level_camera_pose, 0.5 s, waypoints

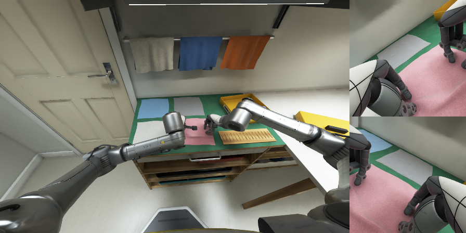R 186 547 425, -21 98 -1, -13 -2 99, 5, tips 16 36 134, 17 68 135, 7 47 80, -11 44 71. L 48 548 417, 14 99 0, -11 2 -99, 0, tips 17 -40 133, 17 -66 135, 7 -47 80, -11 -44 71. Base. Head -4 45. Camera 563, 0 71 70, 100 0 0
R547637356479598499487498599005t500500500i500500500m500500500r500500500 L512637354514599500489502401000t500500500i500500500m500500500r500500500 B500500500 E500500

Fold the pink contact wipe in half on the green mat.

R547637356479598499487498599000t502514496i503485496m500500494r500500494 Lt500498499i500505498m499500499
